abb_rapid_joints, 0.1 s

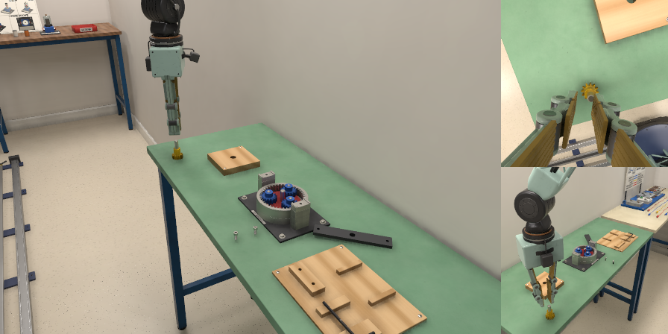R joints -15 39 107 0 34 -132, 750 197 105, 0 0 -100, -54 -84 0, 24. Torso joints 155. Base. Camera 256 -854 575, 52 71 -47, 80 -59 0
MoveAbsJ [-15.4,39.2,106.8,-0.1,33.9,-131.8], vmax, fine, tool0;
g_MoveTo 23.7;
Set_torso [155.0];
Set_base [0.0,0.0,0.0];

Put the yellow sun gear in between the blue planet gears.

MoveAbsJ [-15.0,39.7,107.4,0.1,32.9,-132.3], vmax, fine, tool0;
Set_base [-0.1,0.0,0.0];
